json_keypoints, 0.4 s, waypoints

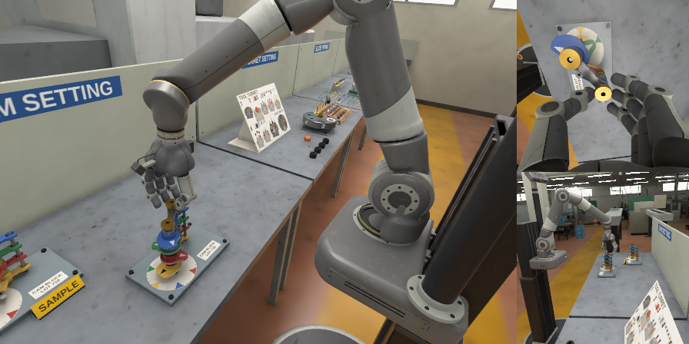R 530 231 1040, 8 -1 -100, 100 0 8, 27, tips 0 -26 176, 30 22 177, 0 25 178, -30 19 177. Base. Camera 37 608 1482, 47 -73 -50, -81 -58 9
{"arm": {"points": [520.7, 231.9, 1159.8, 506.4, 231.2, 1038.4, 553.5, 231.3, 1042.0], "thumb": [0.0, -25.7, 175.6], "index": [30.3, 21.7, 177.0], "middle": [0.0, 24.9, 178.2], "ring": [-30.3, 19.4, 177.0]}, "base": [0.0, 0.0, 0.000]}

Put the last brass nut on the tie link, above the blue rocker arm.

{"arm": {"points": [524.3, 240.8, 1158.6, 519.3, 245.2, 1037.7, 541.7, 222.0, 1040.3], "thumb": [0.0, -21.0, 174.5], "index": [30.3, 21.3, 176.9], "middle": [0.0, 18.1, 176.6], "ring": [-30.3, 20.0, 177.0]}}
